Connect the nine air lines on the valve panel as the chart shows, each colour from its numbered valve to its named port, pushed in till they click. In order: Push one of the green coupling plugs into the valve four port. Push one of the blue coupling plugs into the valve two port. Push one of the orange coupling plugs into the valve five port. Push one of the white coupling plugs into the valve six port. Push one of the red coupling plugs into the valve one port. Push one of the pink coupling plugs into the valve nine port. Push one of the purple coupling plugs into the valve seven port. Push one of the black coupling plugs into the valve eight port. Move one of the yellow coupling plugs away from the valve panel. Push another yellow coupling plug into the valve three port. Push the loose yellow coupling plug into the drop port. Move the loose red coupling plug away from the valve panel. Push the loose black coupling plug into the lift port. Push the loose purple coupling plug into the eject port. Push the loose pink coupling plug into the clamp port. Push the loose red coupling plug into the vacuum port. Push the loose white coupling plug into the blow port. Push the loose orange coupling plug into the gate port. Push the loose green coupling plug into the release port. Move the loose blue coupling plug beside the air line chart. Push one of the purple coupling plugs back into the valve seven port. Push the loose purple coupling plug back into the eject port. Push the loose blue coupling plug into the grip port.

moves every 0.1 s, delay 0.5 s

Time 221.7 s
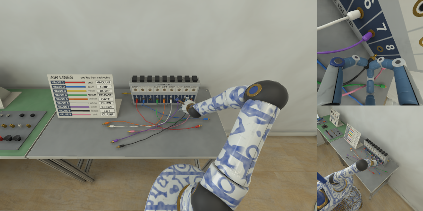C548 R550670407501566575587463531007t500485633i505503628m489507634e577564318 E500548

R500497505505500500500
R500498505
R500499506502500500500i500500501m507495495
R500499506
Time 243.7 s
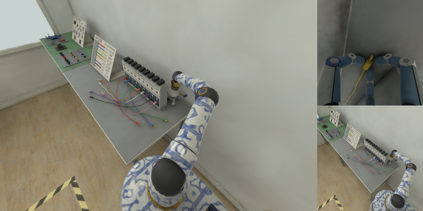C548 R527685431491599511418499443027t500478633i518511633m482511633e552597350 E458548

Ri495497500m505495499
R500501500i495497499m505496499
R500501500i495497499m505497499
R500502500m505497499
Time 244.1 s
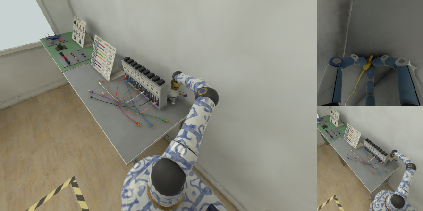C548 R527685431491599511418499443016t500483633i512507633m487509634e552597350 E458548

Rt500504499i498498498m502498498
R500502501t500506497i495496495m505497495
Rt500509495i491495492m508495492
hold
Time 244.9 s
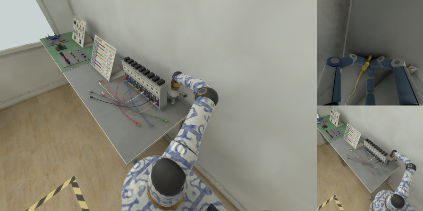C548 R527685432491599511418499443008t500480632i506504633m493505633e552597350 E458548

R500502500
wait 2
R504490495t500508496i490493492m510493492
R510479489i490493491
R517469480
R522467472m510493491
R526467467
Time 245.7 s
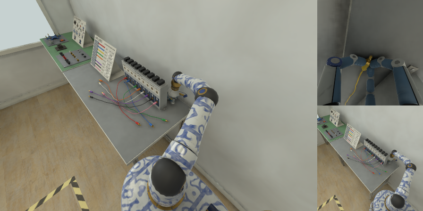C548 R527685432491599511418499443007t500481632i506504633m493505632e552597350 E458548

R528469464e524474464
R529470463499501501500
R528469463
R525466465499503500500
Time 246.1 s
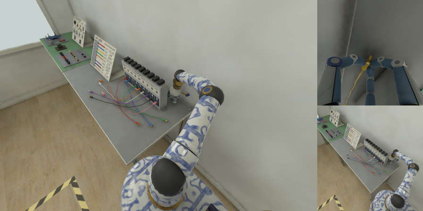C548 R531678427491599511418499443007t500481632i506504633m493505633e556591346 E458548

R523463466499505500500
R522461467499506500500e505474461
R521460467499507501500
R521459468499507501500
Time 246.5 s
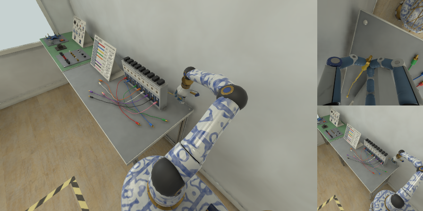C548 R542665413491599512417499444007t500481632i506504633m493505633e566578330 E458548

R520459468499507500500
R521459469499508500500
R520459470499508500500
R519457471499508501500e490485469
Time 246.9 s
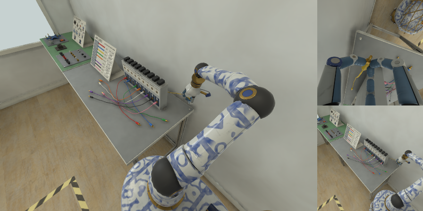C548 R552650398492599512414500449007t500481632i506504633m493505633e569566314 E458548

R518456472499508501500e490486471
R519455472499508500500e488487474
R519455473499508500500e486487478
R518455473499508501500
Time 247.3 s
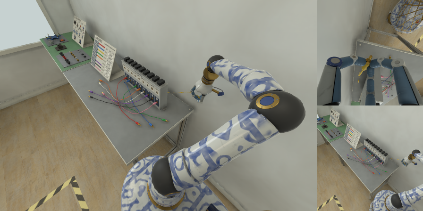C548 R561633385494599513409500459007t500481632i506504633m493505633e567556297 E458548

R517455474499508501500
R515461477499507500500
R512468482499506500500
R508481490
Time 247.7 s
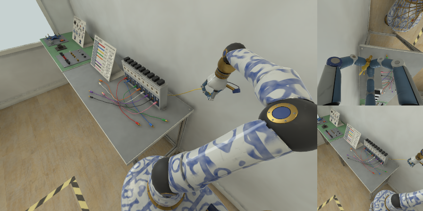C548 R568616373495599514405499470007t500481632i506504633m493505633e562549284 E458548

hold
hold
hold
hold
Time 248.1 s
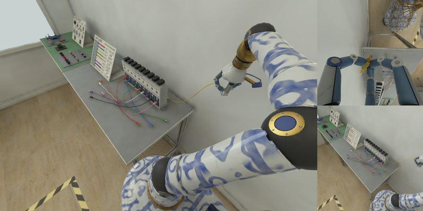C548 R575598363496599514402499481007t500481632i506504633m493505633e556545276 E458548

hold
hold
hold
hold
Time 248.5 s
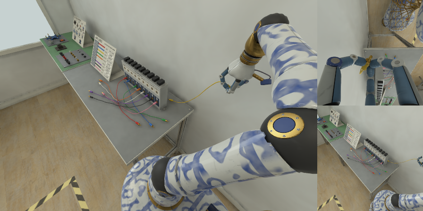C548 R577593360496599513401499483007t500481632i506504633m493505633e555544276 E458548

hold
R494488497
R489477494500501500500
R485470491500502500500
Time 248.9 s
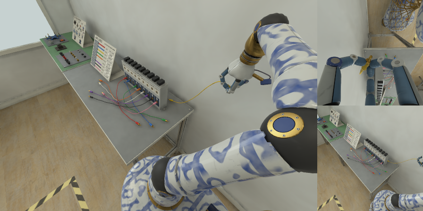C548 R577593360496599513401499483007t500481632i506504633m493505633e555544276 E458548

R484468492
R484467492500501500500
R484468492500501500500
R486472493
R489478495500501501500
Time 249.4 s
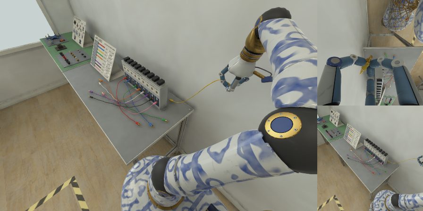C548 R575588359497599513401499484007t500481632i506504633m493505633e552543275 E458548

R494488497
hold
hold
hold
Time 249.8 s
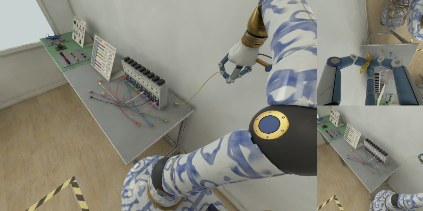C548 R569575356498599514401500486007t500481632i506504633m493505633e546539274 E458548

hold
hold
hold
hold
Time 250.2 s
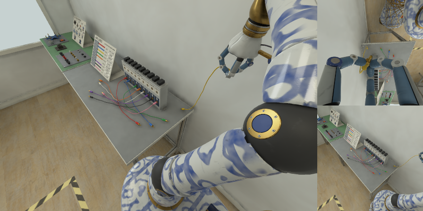C548 R565569354497599514401499487007t500481632i506504633m493505633e544538274 E458548

hold
hold
Ri489494491
R496501500
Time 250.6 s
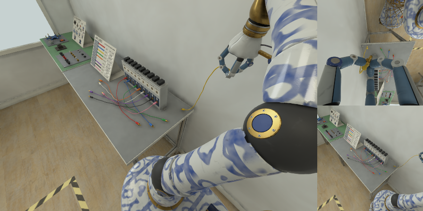C548 R566569354497599514401499487007t500481632i506504633m493505633e544538274 E458548

R484504501
R471507501e498500492
R460510501e509505490
R454512501500501500500e519510492
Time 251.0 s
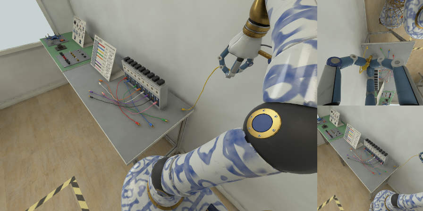C548 R566569354497599514401499487007t500481632i506504633m493505633e544538274 E458548

R452513501e523511498
R450513501e523511505
R450513501e516508510
R451514502e510505513
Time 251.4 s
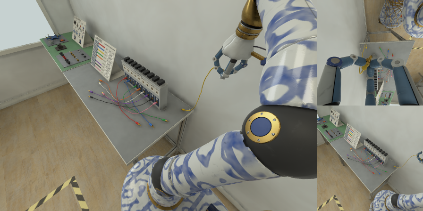C548 R559571354497599514401499487007t500481632i506504633m493505633e543538272 E458548

R451514503e504501515
R451515503500501501500e502500518
R451515503
R451516504e489494518
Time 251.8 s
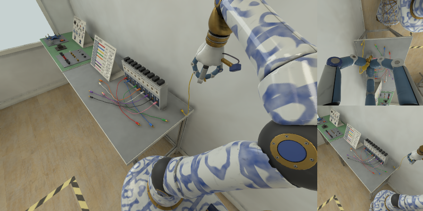C548 R540576355498599514401500488007t500481632i506504633m493505633e551542271 E458548

R450516504e489494521
R451517504e485493521
R452516504e477489517
R450516504500501501500e470487513
